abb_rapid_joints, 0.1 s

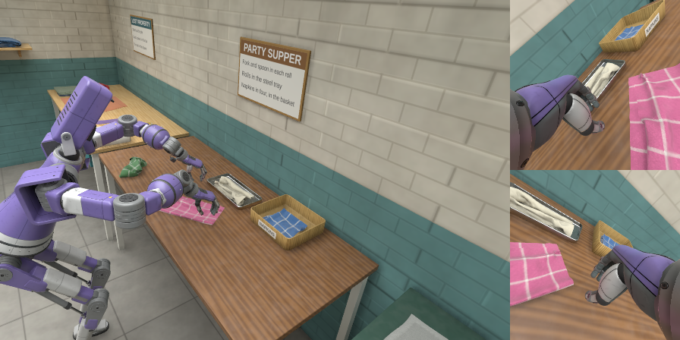R joints 129 43 -101 100 57 -61 64, 627 -140 107, 7 0 -100, 99 7 7, 30, tips 15 24 124, 21 70 126, 4 69 125, -13 70 122. L joints 131 45 -104 98 60 -55 58, 634 156 108, 8 0 -100, -99 13 -7, 30, tips 15 -24 124, 21 -70 126, 4 -70 125, -13 -70 122. Torso joints 341. Base. Camera 391 -1283 937, 33 82 -46, 94 -33 7
T_ROB_R: MoveAbsJ [129.0,43.0,-100.9,100.1,56.8,-60.8,64.1], vmax, fine, tool0;
T_ROB_R: g_MoveTo 30.5;
T_ROB_R: Set_thumb [15.4,24.1,124.2];
T_ROB_R: Set_index [20.7,69.7,125.5];
T_ROB_R: Set_middle [3.9,69.4,125.1];
T_ROB_R: Set_ring [-12.7,70.0,121.8];
T_ROB_L: MoveAbsJ [131.2,44.7,-104.1,98.1,60.2,-55.2,58.3], vmax, fine, tool0;
T_ROB_L: g_MoveTo 30.4;
T_ROB_L: Set_thumb [15.1,-24.2,124.2];
T_ROB_L: Set_index [21.1,-69.6,125.6];
T_ROB_L: Set_middle [4.1,-69.6,125.3];
T_ROB_L: Set_ring [-12.5,-69.5,122.1];
Set_torso [341.3];
Set_base [0.0,0.0,0.0];

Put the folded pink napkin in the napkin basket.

T_ROB_R: MoveAbsJ [128.9,42.4,-100.7,101.4,55.8,-62.8,67.2], vmax, fine, tool0;
T_ROB_R: g_MoveTo 40.9;
T_ROB_R: Set_thumb [15.4,17.1,124.2];
T_ROB_R: Set_index [20.7,76.3,125.5];
T_ROB_R: Set_middle [3.9,76.4,125.1];
T_ROB_R: Set_ring [-12.7,77.0,121.8];
T_ROB_L: MoveAbsJ [131.0,44.7,-103.9,97.6,61.4,-54.0,56.2], vmax, fine, tool0;
T_ROB_L: g_MoveTo 40.4;
T_ROB_L: Set_thumb [15.1,-17.7,124.2];
T_ROB_L: Set_index [21.1,-76.1,125.6];
T_ROB_L: Set_middle [4.1,-76.1,125.3];
T_ROB_L: Set_ring [-12.5,-76.5,122.1];
Set_base [0.0,0.1,0.0];
